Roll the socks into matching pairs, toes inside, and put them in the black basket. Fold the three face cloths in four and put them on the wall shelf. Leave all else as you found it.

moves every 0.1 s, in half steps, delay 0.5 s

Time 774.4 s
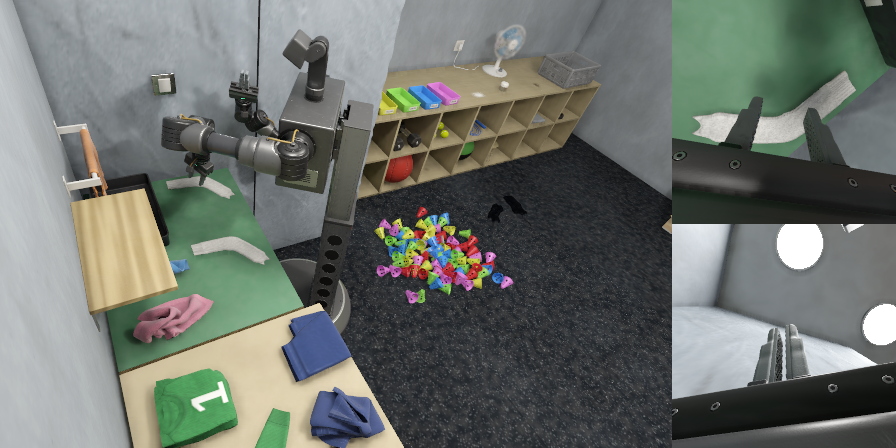C544 R436692638508405470600508499006e491793664 L392804603479597511415476546046e399706543

L555544528
L546554528e529554533
L539558525500500500500e529562527
L524540515
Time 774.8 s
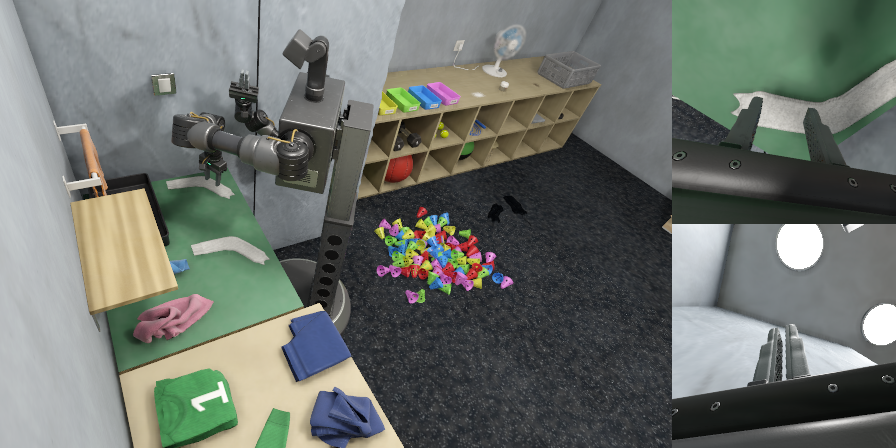C544 R436692638508405470600508499006e491793664 L406808609493600504413492549046e404711555

L508516506
hold
hold
hold
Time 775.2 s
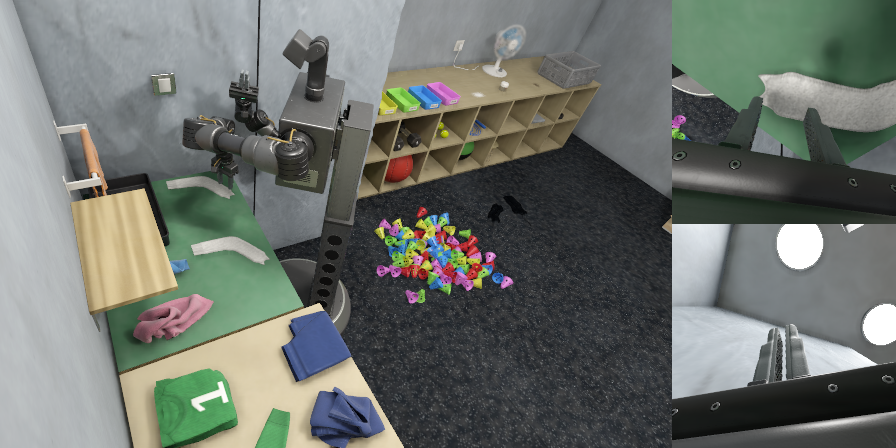C544 R436692638508405470600508499006e491793664 L420818615500600500413500550046e409719563

hold
hold
L498500499
hold
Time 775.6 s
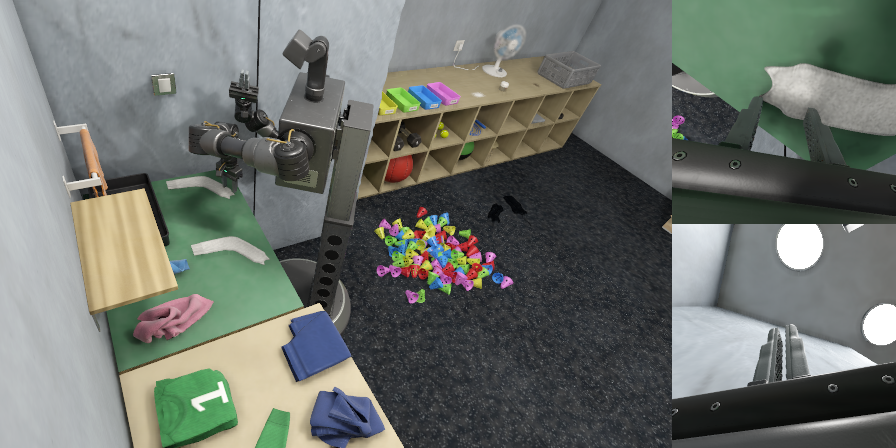C544 R436692638508405470600508499006e491793664 L422823617500600500413500550046e412725565

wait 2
L500504500
L500510500
L499518497
L499520497e506524496
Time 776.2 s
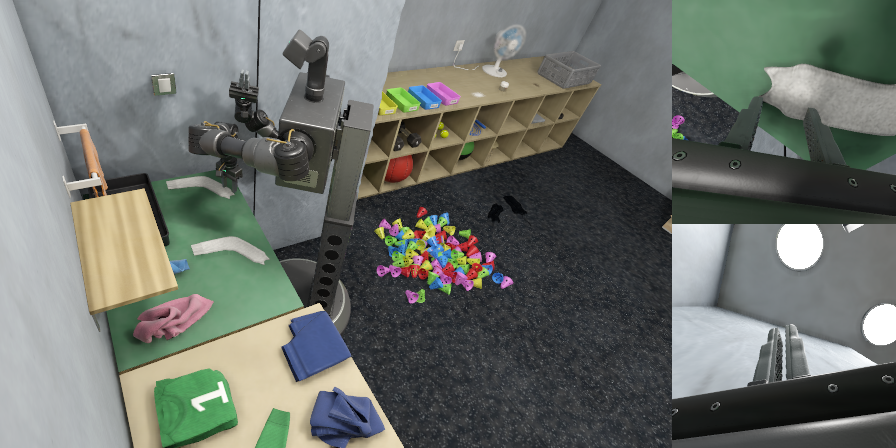C544 R436692638507405470600508499006e491793664 L422823617500600500413500550046e412724565

L499518497e506528496
L498514499e506524496
L498510499500500500497e504514497
L498504499500500500490
hold
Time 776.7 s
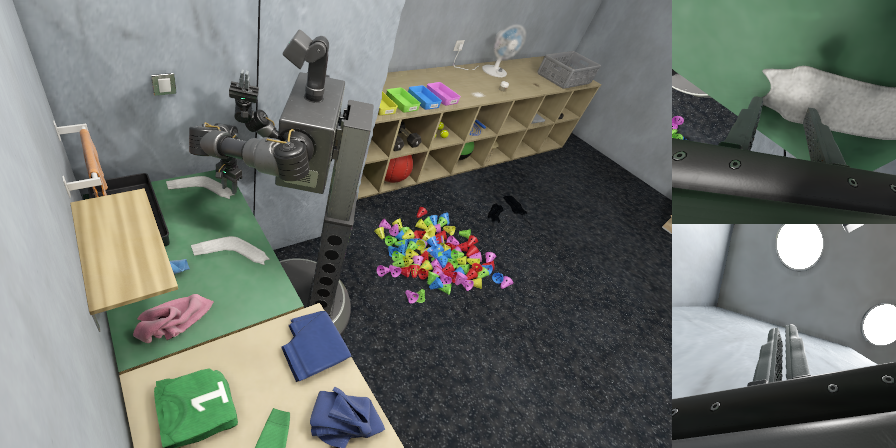C544 R436692638508405470600508499006e491793664 L422825617500600500413500550046e412726565

L498502499500500500492
L496502503
L495502502498500499495
L494502504
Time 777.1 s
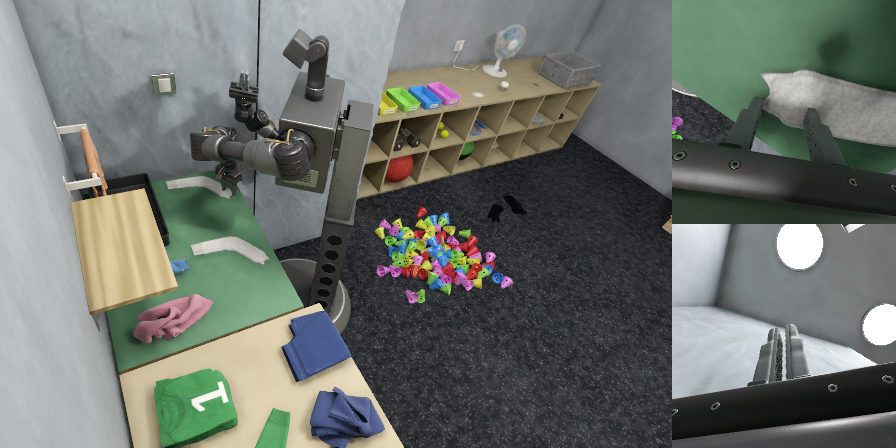C544 R436692638508405470600508499006e492793664 L422828617500600500413500550046e413730564

L494502504500500500494
L494502504
L495502502500500500494
L492502503
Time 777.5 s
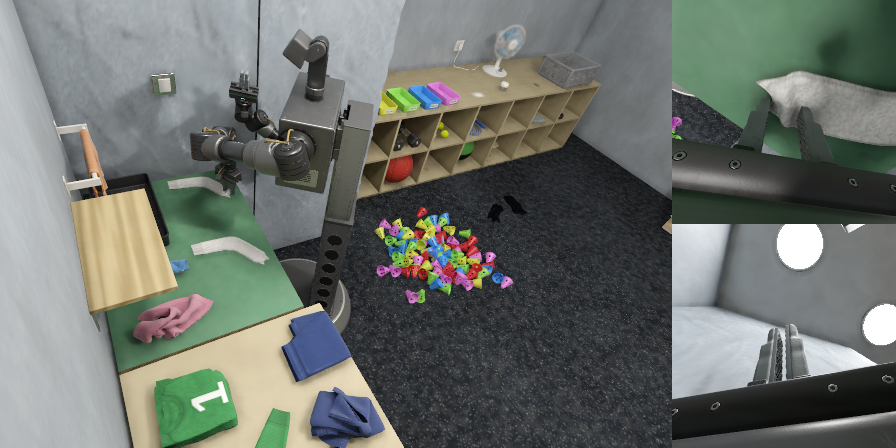C544 R436692638507405470600508499006e492793664 L421828618499600500413499550027e413730564

L494502504500500500495
L494502504
L494502504501502498495
L494502504
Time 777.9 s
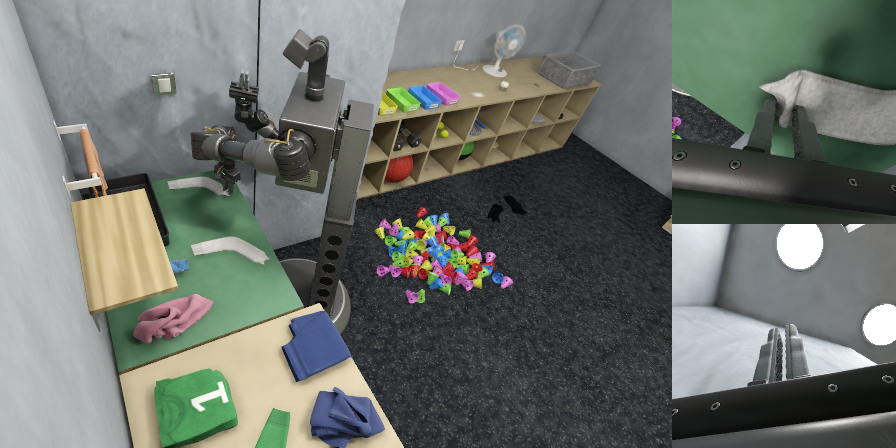C544 R436692638508405470600508499006e492793664 L420828618499600500413500550015e414730565

L494502504500500500500
hold
L497502501
hold
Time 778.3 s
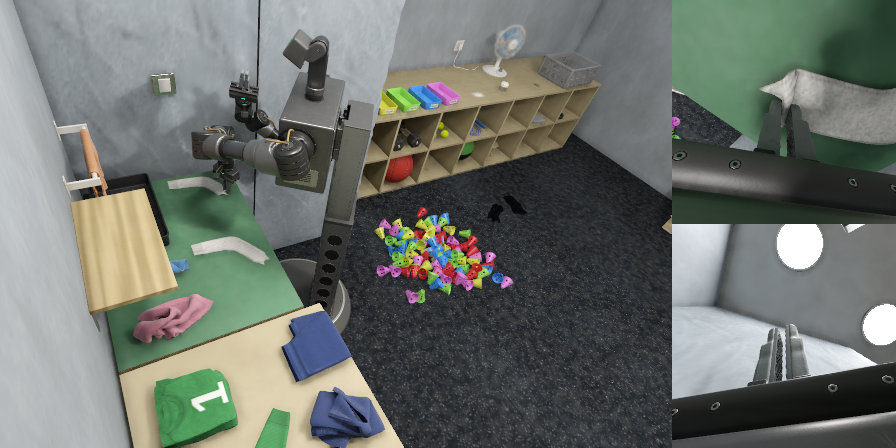C544 R436692638508405470600508499006e492793664 L419828619500600500413500550004e414730566

hold
L493486497
L484468492
L474440486500502500500
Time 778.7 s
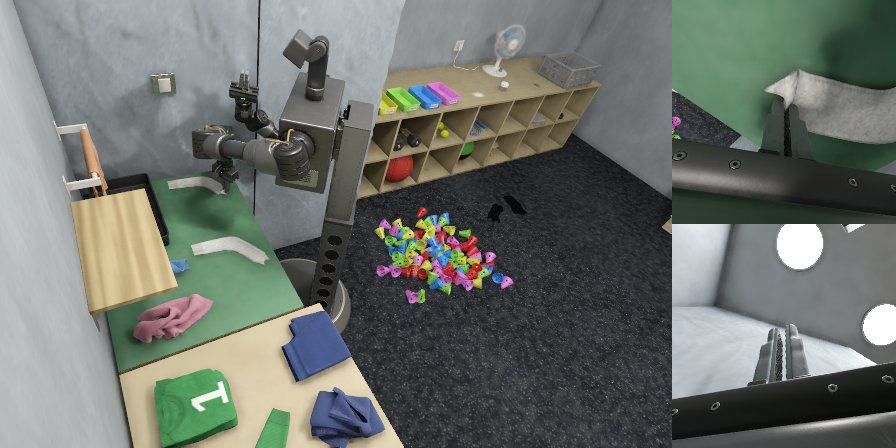C544 R436692638508405470600508499006e492793664 L418828620500600500414500550004e414729566

L468420479
L463404474500504500500
L463400474498504499500
L469402477498506499500e476412476
Re502500501 L473406477498508499500e480400477
L480406471500516500500e483396470
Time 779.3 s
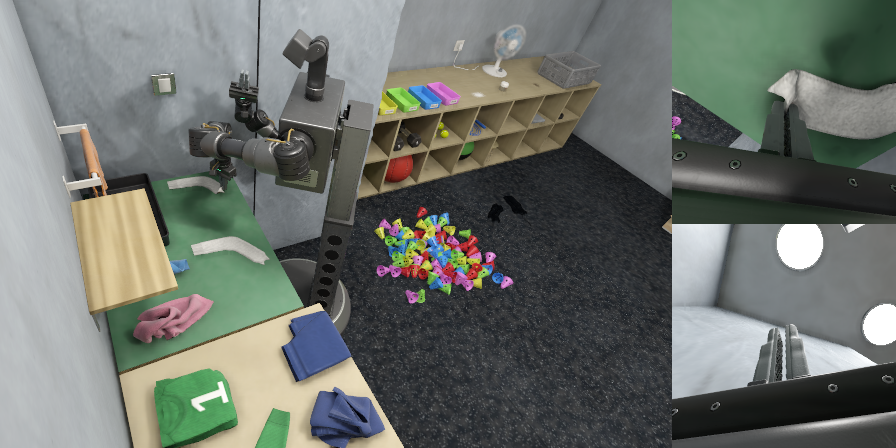C544 R436692638507405470600508499006e492793664 L415822618500600500414500551004e411725564

L484402464500522500500e485402460
L489396457501528498500e492398456
L491396454499532497500e500390453
L495400454498534499500
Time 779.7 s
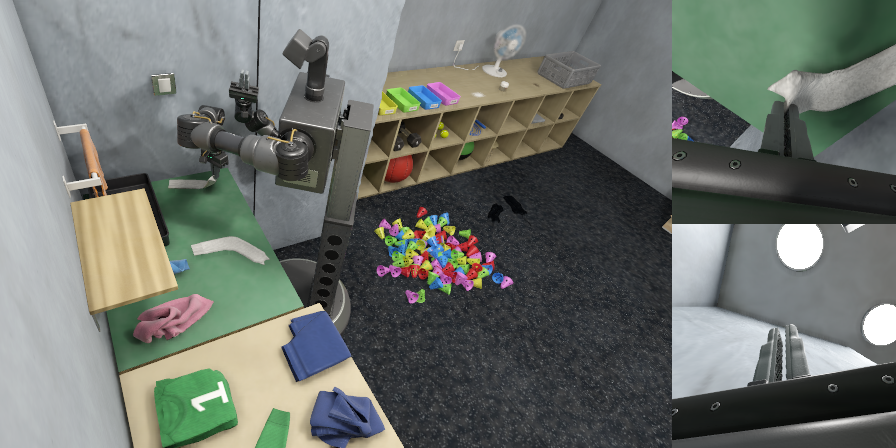C544 R436692638507405470600508499006e492793664 L408802613500600500415500553004e405710558

L497406454498534499500
L500416458500532500500
L500428462501530498500
L499448473500522500500
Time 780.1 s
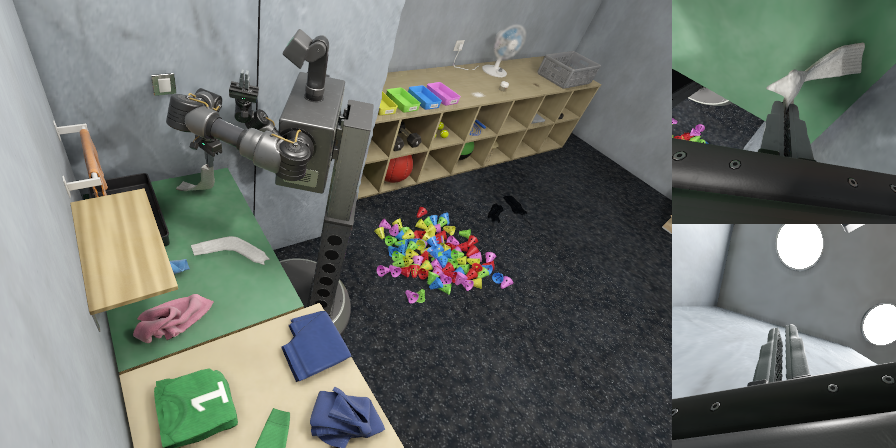C544 R436692638508405470600508499006e492793664 L404783607499600500424499565004e402689550

L500466482498514499500
L500484491
hold
L500500500500502500500
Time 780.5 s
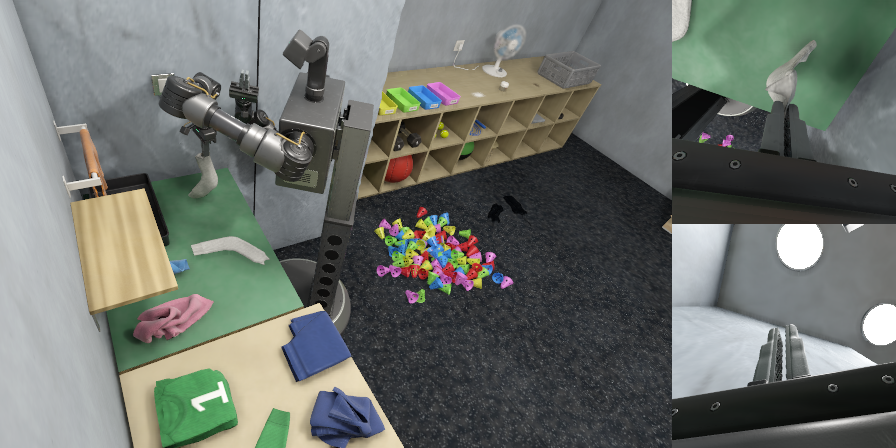C544 R436692638508405470600508499006e491793664 L404763597500600500440500580004e403672540

hold
hold
hold
B500500502
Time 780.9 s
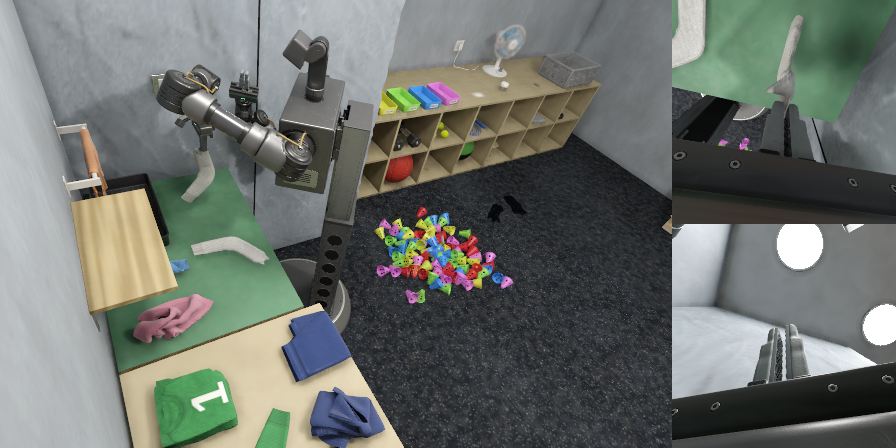C544 R436692638508405470600508499006e491793664 L404756593500600500450500586004e405665535

B500500510
B500500524
B500500539
L500500496 B500500552
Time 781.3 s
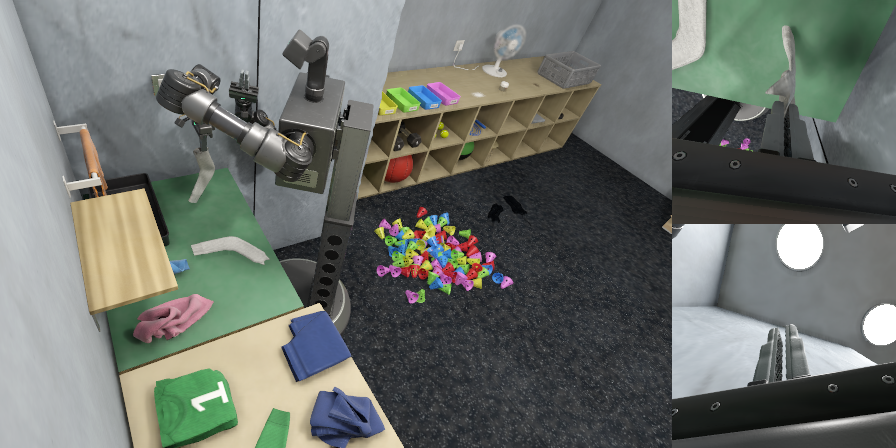C544 R436692638507405470600508499006e491793664 L404756593500600500451500587004e405665535

R498500495 B500500563
R500500496 L500500496 B500500570
B500500574
L501500498500498500500 B500500576
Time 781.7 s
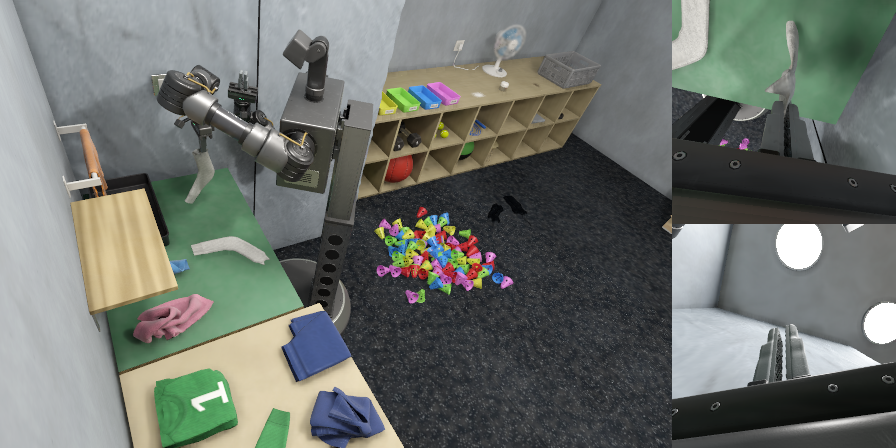C544 R434692636508405470600508502006e489793663 L403756590500600499448500585004e406665532

B500500574
B500500568
B500500560
B500500548
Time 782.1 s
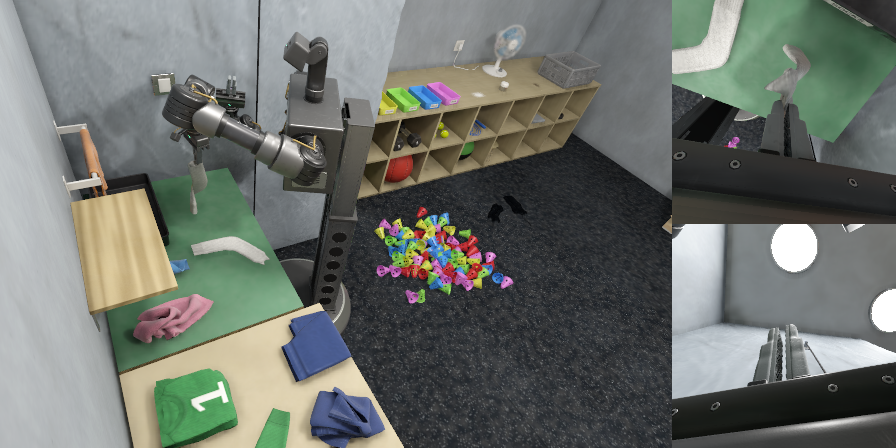C544 R426693621513405472598508519006e475793657 L403756570500600500434500575004e416665514

B500500535
L500498504 B500500520
hold
R500500504 L498500504
